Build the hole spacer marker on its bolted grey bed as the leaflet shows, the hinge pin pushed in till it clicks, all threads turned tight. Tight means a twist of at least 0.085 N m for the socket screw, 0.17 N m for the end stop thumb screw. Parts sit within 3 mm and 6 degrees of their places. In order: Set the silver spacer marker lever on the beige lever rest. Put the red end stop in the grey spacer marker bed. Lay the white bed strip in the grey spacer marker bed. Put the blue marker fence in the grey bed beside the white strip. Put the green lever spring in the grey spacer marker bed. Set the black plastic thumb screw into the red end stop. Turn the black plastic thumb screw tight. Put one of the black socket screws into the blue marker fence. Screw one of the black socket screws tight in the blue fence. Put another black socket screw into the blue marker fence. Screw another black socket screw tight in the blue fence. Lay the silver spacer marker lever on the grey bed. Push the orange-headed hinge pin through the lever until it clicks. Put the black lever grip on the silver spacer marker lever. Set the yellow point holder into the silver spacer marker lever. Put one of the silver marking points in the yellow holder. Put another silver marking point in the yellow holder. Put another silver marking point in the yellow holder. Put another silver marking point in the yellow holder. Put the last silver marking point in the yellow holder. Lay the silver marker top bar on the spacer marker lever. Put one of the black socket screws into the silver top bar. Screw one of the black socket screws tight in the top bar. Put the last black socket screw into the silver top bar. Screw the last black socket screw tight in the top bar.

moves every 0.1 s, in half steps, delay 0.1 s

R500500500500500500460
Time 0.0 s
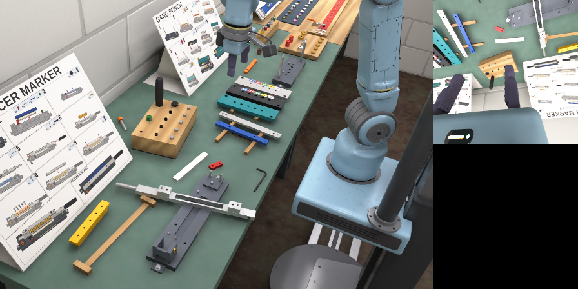C538 R520635483500600500457500410072e600577501

R502510509496498493460
R504526524488494482460
R506542541483488469460
R511554552478484459500
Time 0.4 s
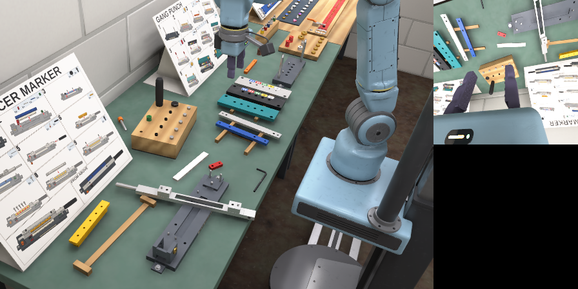C538 R521638486509599494460498408043e598577501

R509554552477486461500
R509546546480488466500
R505528528487492478500
R501512511
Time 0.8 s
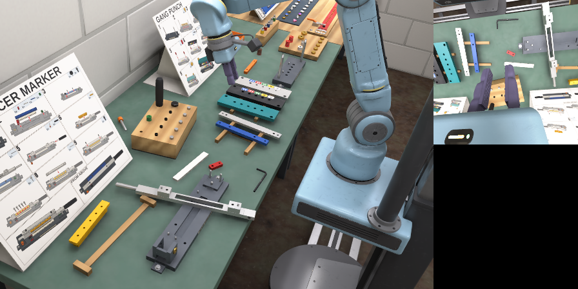C538 R523649496536591482468494405022e585582506

hold
hold
hold
B500503500
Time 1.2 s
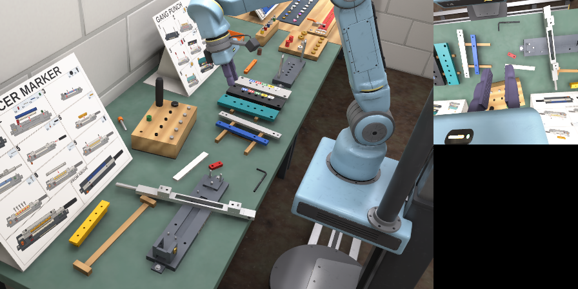C538 R523650497538591482469494405022e582583507

B500512500
B499524500
R499500498 B499536500
B500545500
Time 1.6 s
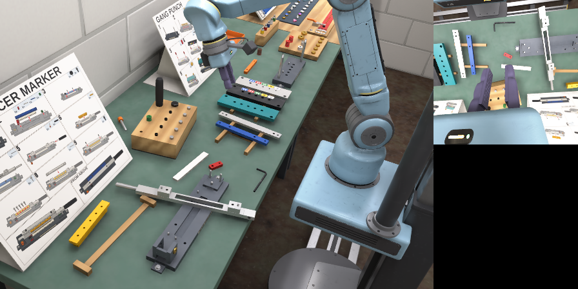C538 R520650491538591482469494405022e581583502

B499553500
B498559501
B499563501
B499561500
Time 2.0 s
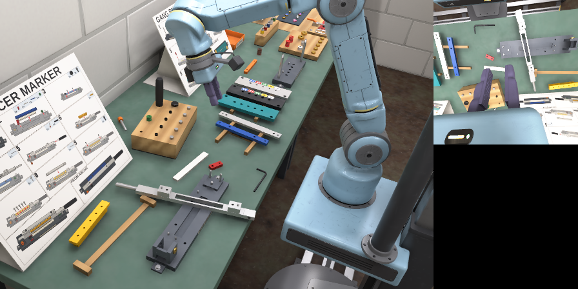C538 R510649469538591482469494405022e571583482

B499559500
B499555501
B499549501
B500541500
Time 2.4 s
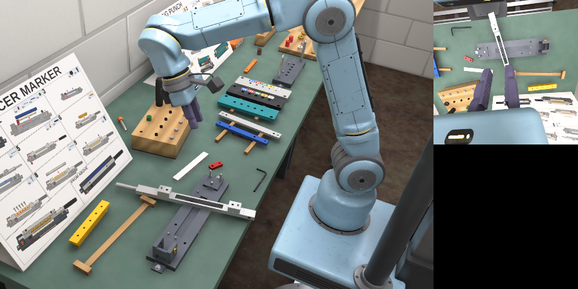C538 R499650445538591482469494405022e561583458

B499531500
B499519500
hold
hold
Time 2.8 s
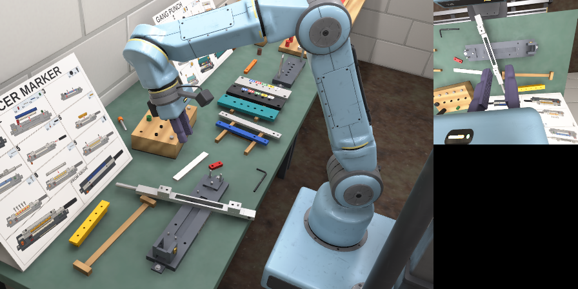C538 R495649434538591482469494405022e555583445

hold
hold
hold
hold
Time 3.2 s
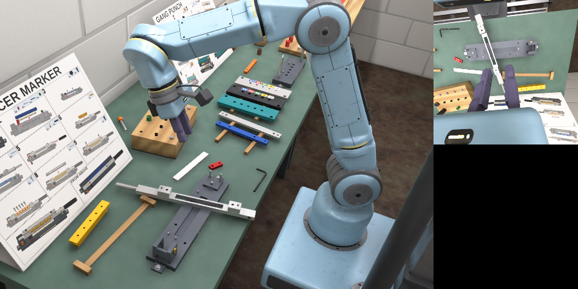C538 R495650435538591482469494405022e555583445

hold
R500510500e500510500
R500526500e500526500
R500542500e500538500
R500548500e498542500
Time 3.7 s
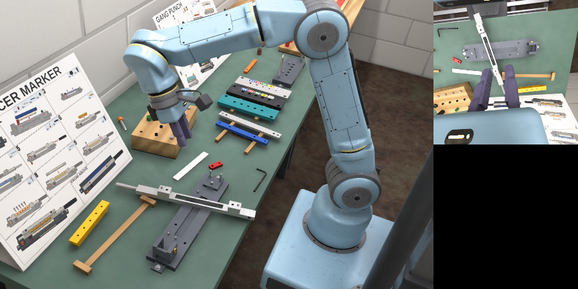C538 R495654435538591482469494405022e555585445

R500544500e500542500
R500532500e502540500
R500516500e502526500
hold
